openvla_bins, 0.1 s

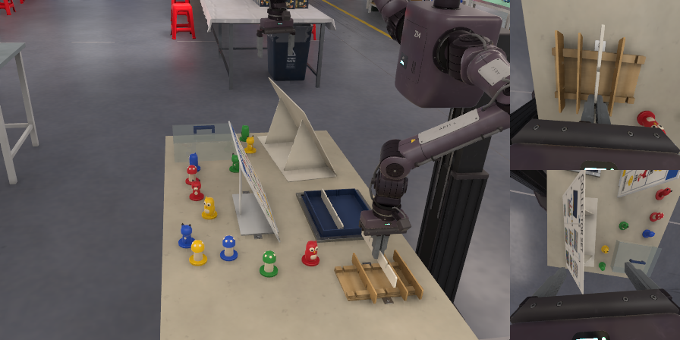R 74 -425 1760, -3 89 46, -92 16 -37, 110. L 322 217 1272, -3 89 45, -99 4 -15, 3. Base. Camera 840, 3 -89 -46

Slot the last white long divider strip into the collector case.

128 128 128 128 128 128 255 127 112 141 128 128 128 1 128 128 128
